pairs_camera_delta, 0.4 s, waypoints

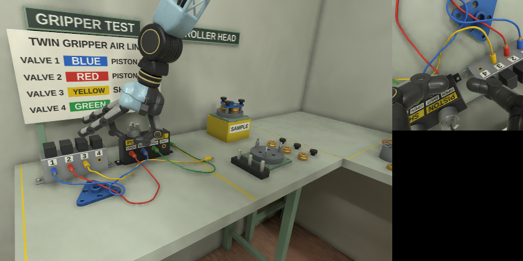R -192 28 665, -38 85 36, -91 -28 -31, 24, tips 0 -25 158, 30 116 165, 0 23 160, -30 124 157. Camera 369, 5 -94 -33

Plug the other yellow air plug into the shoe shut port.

position x=+91 y=-10 z=+46 rotation rx=-4.1 ry=+24.4 rz=+4.4 grip=-1 thumb thumb_x=+0 thumb_y=+0 thumb_z=+0 index index_x=+0 index_y=+9 index_z=-7 middle middle_x=+0 middle_y=+0 middle_z=+0 ring ring_x=+0 ring_y=+1 ring_z=+0
